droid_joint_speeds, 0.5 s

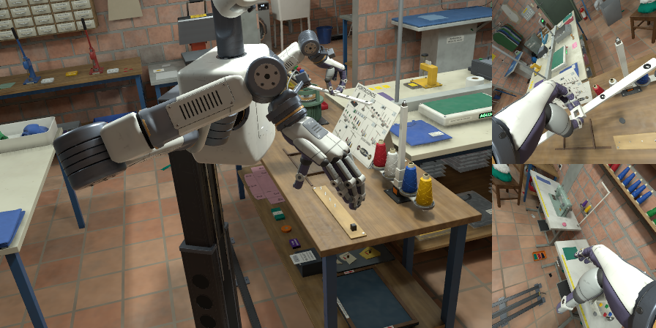R joints 65 110 -38 135 -91 79 -132, 358 -420 561, 0 -1 -100, 96 -29 0, 96, tips 15 -12 123, 21 106 124, 4 106 125, -13 107 122, -28 104 102. L joints -45 40 77 135 53 -96 33, 241 569 426, 0 0 -100, -68 -73 -1, 22, tips 16 -27 124, 24 -64 125, 5 -64 125, -11 -43 56, -22 -41 51. Torso joints 914. Base. Camera 471 -1135 976, -31 84 -44, 95 30 -10

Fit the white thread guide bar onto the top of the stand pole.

[0.00, 0.01, -0.01, 0.01, 0.00, -0.01, 0.00, 0.00, 0.000, 0.000, 0.000, 0.000, 0.000, 0.000, 0.000, 0.000, 0.000, 0.000, 0.000, 0.000, 0.000, 0.000, 0.000, 0.17, 0.70, -0.64, -0.18, -0.06, 0.14, 0.56, 0.92, -0.003, 0.000, 0.000, 0.000, 0.000, 0.000, 0.000, 0.000, 0.000, 0.000, 0.000, 0.000, 0.000, 0.000, 0.000, 0.002, 0.000, 0.000, 0.000]
